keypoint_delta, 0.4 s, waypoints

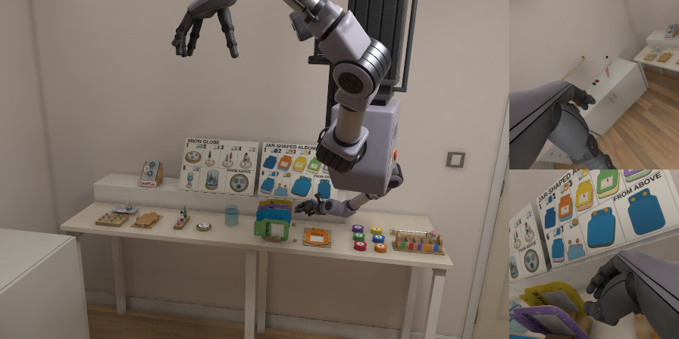R 232 809 1984, -86 46 22, 24 -2 97, 12, tips 15 33 124, 22 60 125, 5 60 125, -11 40 66, -27 38 59. L -98 29 983, 0 100 0, 93 0 -37, 96, tips 15 12 123, 26 -105 124, 5 -106 125, -16 -106 122, -40 -102 103. Base. Camera 1783, 1 29 96, 100 -2 0

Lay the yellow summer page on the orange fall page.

R467509509503503502500503494t500500500i500499500m500500500r500500499l500500500 L500500500 B500500500
